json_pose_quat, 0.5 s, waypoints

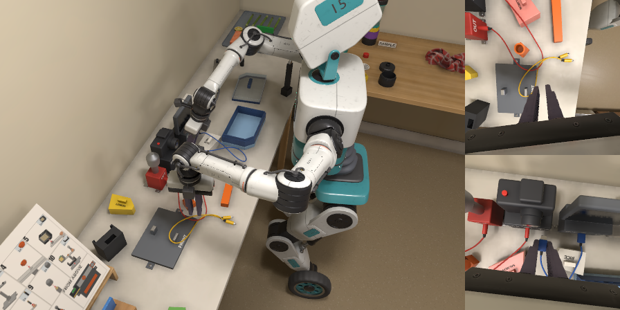R 525 79 866, 27 -6 -96, -20 -98 1, 19. L 420 416 918, -1 -3 -100, -100 -5 1, 16. Base. Camera 177 1103 1928, 12 -68 -72, -98 -18 0
{"right": {"position": [0.525, 0.079, 0.866], "rotation": [0.017, 0.985, -0.098, 0.139], "gripper": 0.019}, "left": {"position": [0.420, 0.416, 0.918], "rotation": [0.014, 0.725, -0.689, 0.006], "gripper": 0.016}, "base": [0.000, 0.000, 0.000]}

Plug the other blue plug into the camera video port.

{"right": {"position": [0.539, 0.081, 0.831], "rotation": [0.012, 0.987, -0.078, 0.142], "gripper": 0.000}, "left": {"position": [0.453, 0.442, 0.869], "rotation": [0.001, 0.570, -0.822, 0.001]}}
